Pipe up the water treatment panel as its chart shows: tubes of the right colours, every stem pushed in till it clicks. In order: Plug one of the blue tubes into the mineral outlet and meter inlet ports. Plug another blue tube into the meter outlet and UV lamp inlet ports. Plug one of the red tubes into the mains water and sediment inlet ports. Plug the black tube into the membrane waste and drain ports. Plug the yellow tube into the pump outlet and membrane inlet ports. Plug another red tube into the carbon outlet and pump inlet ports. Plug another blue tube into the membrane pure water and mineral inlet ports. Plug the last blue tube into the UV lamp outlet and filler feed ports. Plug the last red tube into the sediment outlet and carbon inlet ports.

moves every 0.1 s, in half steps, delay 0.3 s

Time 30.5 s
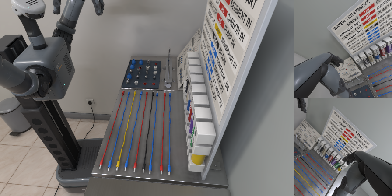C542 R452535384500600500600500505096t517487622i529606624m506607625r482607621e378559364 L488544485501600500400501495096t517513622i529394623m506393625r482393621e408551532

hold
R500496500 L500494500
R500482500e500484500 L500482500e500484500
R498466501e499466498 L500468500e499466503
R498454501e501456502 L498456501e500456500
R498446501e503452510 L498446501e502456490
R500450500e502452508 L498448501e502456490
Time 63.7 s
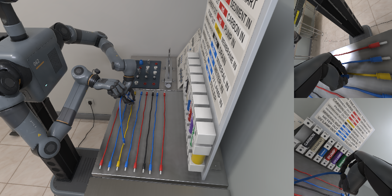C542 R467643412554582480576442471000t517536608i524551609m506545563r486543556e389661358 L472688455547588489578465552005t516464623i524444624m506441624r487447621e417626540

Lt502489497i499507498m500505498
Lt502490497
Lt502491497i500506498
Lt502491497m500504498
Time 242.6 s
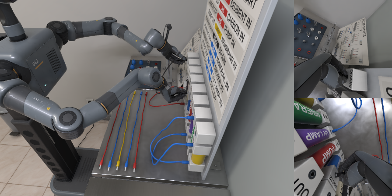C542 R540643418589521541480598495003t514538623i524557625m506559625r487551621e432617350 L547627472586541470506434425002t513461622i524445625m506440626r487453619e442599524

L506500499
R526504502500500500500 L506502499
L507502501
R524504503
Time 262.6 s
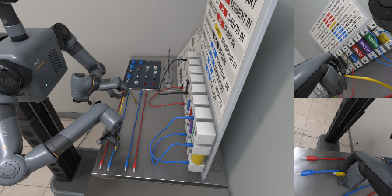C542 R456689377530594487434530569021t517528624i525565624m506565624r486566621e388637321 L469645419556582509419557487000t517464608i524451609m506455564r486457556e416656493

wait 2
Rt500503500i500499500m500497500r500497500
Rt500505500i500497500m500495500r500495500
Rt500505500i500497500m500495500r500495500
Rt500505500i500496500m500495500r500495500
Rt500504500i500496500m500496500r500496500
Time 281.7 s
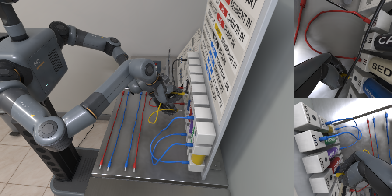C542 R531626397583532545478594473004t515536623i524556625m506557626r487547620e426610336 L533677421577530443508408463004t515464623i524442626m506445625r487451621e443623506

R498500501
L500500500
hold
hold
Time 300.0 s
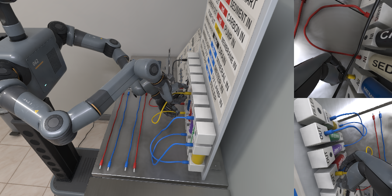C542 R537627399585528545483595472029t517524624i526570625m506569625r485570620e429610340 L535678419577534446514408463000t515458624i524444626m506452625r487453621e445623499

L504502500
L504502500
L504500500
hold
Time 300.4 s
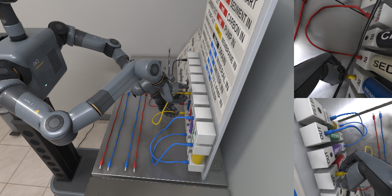C542 R537627399585528545483595472029t517524624i526570625m506569625r485570621e429610340 L534678419577533446514408463000t515458624i524444626m506452625r487453621e445623500

hold
L502502499
hold
hold
hold
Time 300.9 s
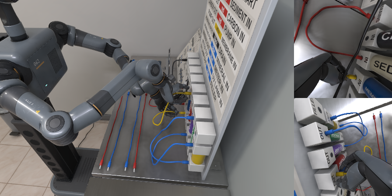C542 R538627399585529545483595472029t517524624i526570625m506569625r485570621e429610340 L534678419578533446514408463000t515458624i524444626m506452625r487453621e445623501

hold
L502500499
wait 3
L504500500t506467483i498522490
R498500501 Lt504478490i499514494m500502498r500494500
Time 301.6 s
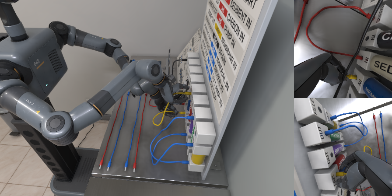C542 R538627399585529545483595472029t517524624i526570625m506569625r485570621e429610340 L533678419578533446513408463000t515458624i524444626m506452625r487453621e445623501

Lt502500497i500496499m500490499r499487500
R499498498 L500500500t501516500i501488500m500480501r498480500
R499498498 Lt502519500i501485499m500480501r499484500
R494496497 L496500502t501520501i501489499m500484501
R481492485 L490496507t501514500i500497499m500494500r500496500
R468486474501498502500 L482490514t500509499m500499500
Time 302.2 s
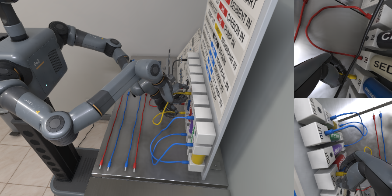C542 R537627399585529545483595472029t517524624i526570625m506569625r485570621e429610339 L534678419578533446513408463003t516461623i525439625m506443624r486440621e445623501

R463482459 L475486526499502498500
R461482451500500504500 L472484537499504498500t499501500m500501500
R463486459 L472482546t499499500m500501500
R462488475500500504500 L473482548501504497500t500497500
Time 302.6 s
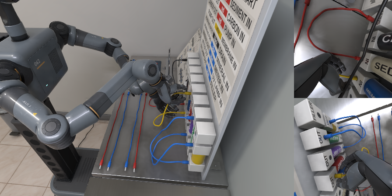C542 R534626396584529545482595473029t517524624i526570625m506569625r485570621e426610335 L532677421578533446513408463035t518481623i526430625m506429625r485430621e444623504

R443492491 L468488539t500496500
R422494502499500503500 L461494525499502498500t500496501
R403498508 L438500514499502498500t500496501
R392498509 L415500510
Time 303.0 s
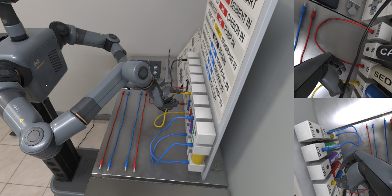C542 R525623387584531545480594473029t517524624i526570625m506569625r485570621e420609327 L526673430577531444511408463035t517482623i526430624m506430625r485430621e440621516

R388498511 L402500511500502500500t500498500
R391502512502502504500 L399500510
R405516509506512512500 L399500510
R422530502511524521500 L404496511499496503500e464512530
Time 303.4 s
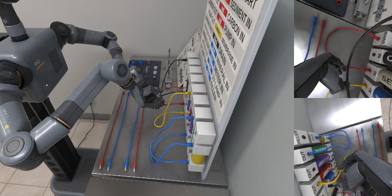C542 R505622389583532545479594472029t517524624i526570625m506569625r485570621e409609318 L513673434576530443509408463030t517477624i526430624m506431625r485430621e434621526

R438542498516534530500 L422482514495486512500
R450550495519542537500 L441464517491476523500
R456552494520544539500e502526508 L460452519491470530500
R461548493518542535500 L475448517489468531500
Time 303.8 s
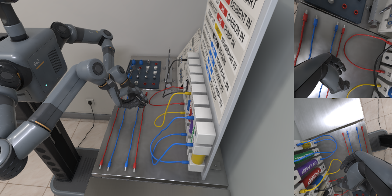C542 R484625390585537538469593479029t517524624i526570625m506569625r485570621e400608312 L490672437577531443510407463029t517476624i526430624m506431625r485430621e426622534

R473532496513528525500 L486462512491476523500
R487516498506514512500 L494482505497488511500
R496506500503506505500 L499494503
R498502501 L500498500499498503500
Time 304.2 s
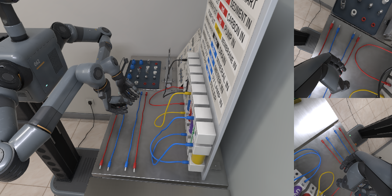C542 R473637388581556518443582507029t517524624i526570625m506569625r485570621e399613313 L481663442580542457534409475029t517476624i526430624m506431625r485430621e425618537

hold
L502500499500500500500
hold
hold
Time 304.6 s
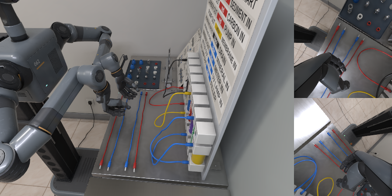C542 R471639388579560515438578513029t517524624i526570625m506569625r485570621e399614313 L480661443580546460540411479029t517476624i526430624m506431625r485430621e426617537

hold
R502500499
hold
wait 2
Rt500499500i500502501
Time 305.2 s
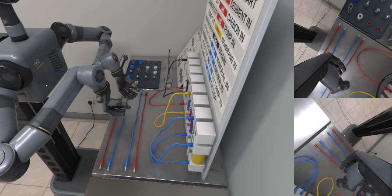C542 R471639387579560515438578513029t517524624i526570625m506569625r485570621e399614313 L480661442580546460540411479029t517476624i526430624m506431625r485430621e426617537

Rt500491501i501511502m500491494r500495497
Rt500478501i502521502m500479478r502479485
Rt500472500i503529499m500478463r502473468
Rt500473497i502522497m500487464r501478456
Ri501513497m500497478r500493466
Rm500498491r500498483
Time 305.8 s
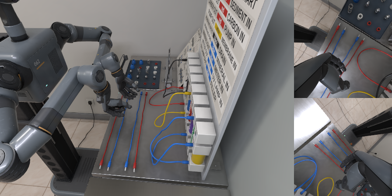C542 R472639387579560515438578513039t517514625i527582627m506558615r486561616e399614313 L480661442580546460540411479029t517476624i526430624m506431625r485430621e426617537

Rt500497499m500499494r500499494
Rr500500496
Rt500504501i499494501
R500500500500502500500t500510502i499488501
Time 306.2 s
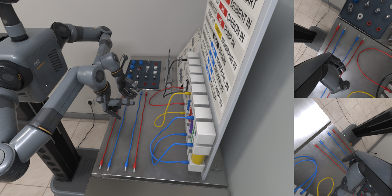C542 R472639387579560515438578513069t517488622i529604624m506545579r487540571e399614313 L480661442580546460540411479029t517476624i526430624m506431625r485430621e426617537

R498502501505512502500t500515501i499489501 L498498501
R497506504513526502500t500514496i499489495 L498498501500498500500
R497510506520540503500t500511492i499489490 L497500504499496503500
R497512508527552504500t500511486i499488485 L496500505498494505500
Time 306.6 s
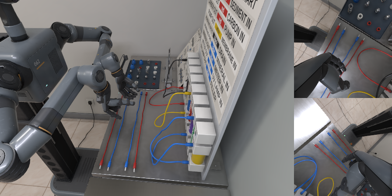C542 R472639387579560514438578513062t517492623i528597625m506544575r487540567e399614313 L480661442580546460540411479029t517476624i526430624m506431625r485430621e426617537

R497512508529558503500t500511488i499490489 L493498508496490509500
R497514508530558505500t500510492i499490494 L489496510495488512500
R497514508530558505500t500510497i499490498 L488496511496486513500
R497514508530558505500t500511499i499495500 L487496514495482516500
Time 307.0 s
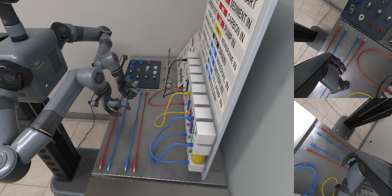C542 R471641388579561500445572542036t517510615i527581615m506544575r487540567e397618314 L479660443580547462543412481029t517476624i526430624m506431625r485430621e426617537

R497514508528558506500i499495500e488542515 L485496515494480519500
R499512507528560506500t500501500i500499500 L483498515492480520500
R499512507529560503500t501501498i500492497m500500498r500500498 L484496517491480518500
R499512507529560503500t500498500i500497500m500499500r500500499 L485496519492478520500
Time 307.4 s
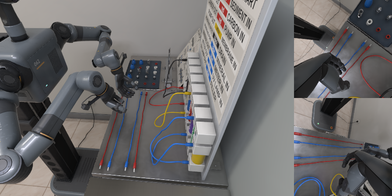C542 R470645389572566480469557576017t517524608i526569609m506544575r487540567e395624316 L477660446578554469553416490029t517476624i526430624m506431625r485430621e425616539

R502512508530558505500t500501500i500499500m500500501 L486496516492478520500
R508514511530558505500t501507498i500494498m500500499r500500499 L486496516492480520500
R513514520529560503500t500501500i500501500m500501500r500500501 L487496518492480520500
R519514528527560504500t499500501i500502501 L487496518494478519500
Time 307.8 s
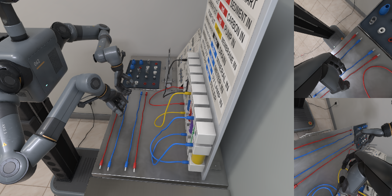C542 R470648390557575465507538592010t518527607i525563608m506544574r487540566e393633320 L473659450574564477566425504029t517476624i526430624m506431625r485430621e423614541

R523514531528558506500m500500501 L487496518494478519500e488498511
R523516531530558505500 L487496518492480520500e485500510
R523516531529558503500 L486498516492480520500
R523516531529558503500 L486496516492478520500
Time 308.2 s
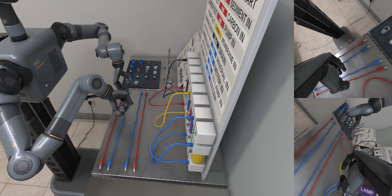C542 R472651394537585462547518586008t518529607i525563608m506544574r487540566e395642329 L470659454567573485574436519029t517476624i526430624m506431625r485430621e421613543

R523514531529560503500 L486496516491480518500
R523516531529558503500 L487496518493480517500
R523522526527556504500 L489498517495482516500
R521536518525554505500 L490498514495484516500
